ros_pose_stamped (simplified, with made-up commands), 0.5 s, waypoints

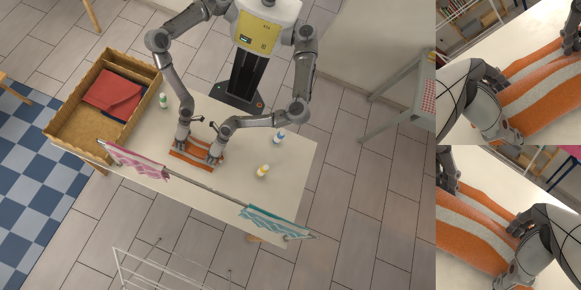R 693 -126 829, -11 10 -99, 99 1 -11, 83, tips 10 1 134, 25 100 136, 7 99 135, -11 101 132. L 698 30 829, -11 -11 -99, -99 0 11, 81, tips 11 -1 134, 25 -98 135, 7 -99 135, -11 -101 132. Base. Camera 1163 120 2218, -35 -5 -93, -40 91 10
right_pose: {position: {x: 0.6931, y: -0.1263, z: 0.8288}, orientation: {x: -0.705, y: -0.705, z: 0.005, w: 0.075}}
right_gripper: {position: 0.0827}
right_thumb: {thumb_x: 0.0104, thumb_y: 0.0006, thumb_z: 0.1342}
right_index: {index_x: 0.0247, index_y: 0.0998, index_z: 0.1356}
right_middle: {middle_x: 0.0067, middle_y: 0.0994, middle_z: 0.1354}
right_ring: {ring_x: -0.0113, ring_y: 0.1005, ring_z: 0.1315}
left_pose: {position: {x: 0.6975, y: 0.0297, z: 0.8292}, orientation: {x: 0.708, y: -0.702, z: -0.001, w: 0.078}}
left_gripper: {position: 0.0811}
left_thumb: {thumb_x: 0.0105, thumb_y: -0.0015, thumb_z: 0.1341}
left_index: {index_x: 0.0248, index_y: -0.0983, index_z: 0.1353}
left_middle: {middle_x: 0.0066, middle_y: -0.0992, middle_z: 0.1353}
left_ring: {ring_x: -0.0114, ring_y: -0.1008, ring_z: 0.1316}
base: {forward: 0.0000, left: 0.0000, turn_left: 0.000}

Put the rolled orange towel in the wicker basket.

right_pose: {position: {x: 0.6932, y: -0.1259, z: 0.8290}, orientation: {x: -0.705, y: -0.705, z: 0.005, w: 0.075}}
right_gripper: {position: 0.0669}
right_thumb: {thumb_x: 0.0119, thumb_y: 0.0079, thumb_z: 0.1342}
right_index: {index_x: 0.0246, index_y: 0.0920, index_z: 0.1356}
right_middle: {middle_x: 0.0066, middle_y: 0.0897, middle_z: 0.1354}
right_ring: {ring_x: -0.0112, ring_y: 0.0917, ring_z: 0.1315}
left_pose: {position: {x: 0.6995, y: 0.0293, z: 0.8282}, orientation: {x: 0.708, y: -0.702, z: -0.002, w: 0.079}}
left_gripper: {position: 0.0652}
left_thumb: {thumb_x: 0.0120, thumb_y: -0.0095, thumb_z: 0.1341}
left_index: {index_x: 0.0248, index_y: -0.0888, index_z: 0.1353}
left_middle: {middle_x: 0.0066, middle_y: -0.0896, middle_z: 0.1353}
left_ring: {ring_x: -0.0113, ring_y: -0.0930, ring_z: 0.1316}
base: {forward: 0.0003, left: 0.0000, turn_left: 0.000}
